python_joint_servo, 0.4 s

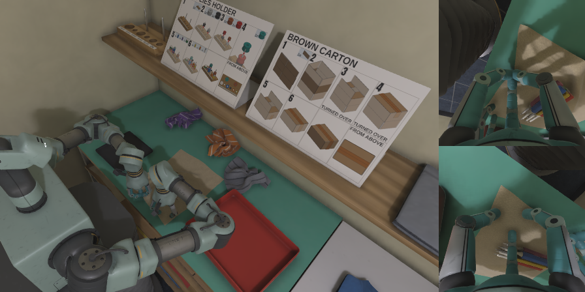R joints 73 19 -86 117 -145 118 147, 383 -31 17, -1 0 -100, 1 100 0, 45, tips 0 -31 148, 25 15 147, -27 17 147. L joints 68 31 -82 130 -150 124 113, 351 103 20, 1 0 -100, 51 86 1, 0, tips 0 8 144, 5 -2 142, -6 -2 143. Torso joints 293. Base. Camera 47 -579 1043, 53 46 -71, 70 -71 6
right.servo_j([1.269, 0.340, -1.496, 2.037, -2.529, 2.060, 2.559])
right.gripper.move(0.045)
right.move_thumb(0.000, -0.031, 0.148)
right.move_index(0.025, 0.015, 0.147)
right.move_middle(-0.027, 0.017, 0.147)
left.servo_j([1.191, 0.539, -1.425, 2.272, -2.623, 2.164, 1.965])
left.gripper.move(0.000)
left.move_thumb(0.000, 0.008, 0.144)
left.move_index(0.005, -0.002, 0.142)
left.move_middle(-0.006, -0.002, 0.143)
torso.move(0.293)
base.move(0.000, 0.000, 0.000)

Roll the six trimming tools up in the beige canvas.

right.servo_j([1.293, 0.348, -1.480, 2.054, -2.509, 2.080, 2.556])
right.gripper.move(0.048)
right.move_thumb(0.000, -0.031, 0.147)
right.move_index(0.028, 0.016, 0.147)
right.move_middle(-0.028, 0.016, 0.147)
left.servo_j([1.222, 0.535, -1.405, 2.274, -2.593, 2.186, 1.959])
left.gripper.move(0.004)
left.move_thumb(0.000, -0.005, 0.136)
left.move_index(-0.012, 0.006, 0.130)
left.move_middle(0.010, 0.006, 0.131)
